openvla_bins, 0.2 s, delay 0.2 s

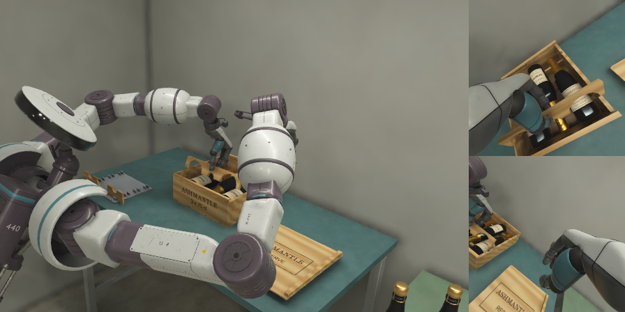R 148 4 1415, 5 85 52, 54 -46 71, 25, tips 21 35 153, 30 81 154, 5 81 154. L -79 45 1827, -30 95 8, -59 -12 -80, 7, tips 21 -44 153, 30 -71 154, 6 -72 154. Base. Camera 930, 4 -92 -38

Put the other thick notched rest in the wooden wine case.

128 128 128 128 128 128 55 128 128 128 128 128 128 128 128 128 127 135 131 128 128 128 0 128 128 128 128 128 128 128 128 128 128 128 128
